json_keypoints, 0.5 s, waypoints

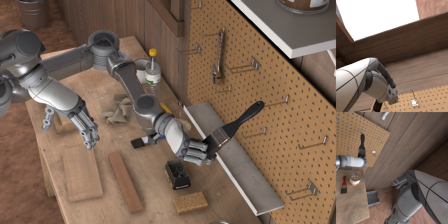R 485 43 660, 0 0 -100, 100 0 0, 104, tips 9 -10 133, 25 112 135, 7 113 135, -11 113 131. L 760 293 458, 93 23 -28, -30 93 -23, 0, tips 17 -40 129, 20 -55 128, 6 -50 66, -11 -47 60. Camera 1054 -768 1521, -29 71 -64, 92 38 1
{"right": {"points": [485.1, 43.1, 779.8, 423.1, 43.1, 659.9, 546.8, 43.0, 659.8], "thumb": [8.8, -10.0, 133.1], "index": [24.9, 112.2, 134.9], "middle": [6.5, 112.7, 135.3], "ring": [-11.4, 113.1, 131.4]}, "left": {"points": [648.3, 264.8, 492.6, 756.8, 302.0, 456.1, 762.9, 283.5, 460.7], "thumb": [17.2, -39.5, 129.5], "index": [20.2, -55.3, 127.9], "middle": [6.3, -50.2, 65.9], "ring": [-11.0, -46.8, 60.5]}}

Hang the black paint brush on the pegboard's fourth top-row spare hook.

{"right": {"points": [485.5, 43.8, 779.7, 423.5, 43.4, 659.7, 547.2, 43.6, 659.6]}, "left": {"points": [680.5, 296.2, 414.8, 793.8, 336.9, 414.4, 799.0, 317.6, 415.9], "thumb": [10.3, -61.5, 122.3], "index": [23.4, -32.1, 114.0], "middle": [6.9, -48.7, 67.5], "ring": [-10.9, -46.9, 60.5]}}
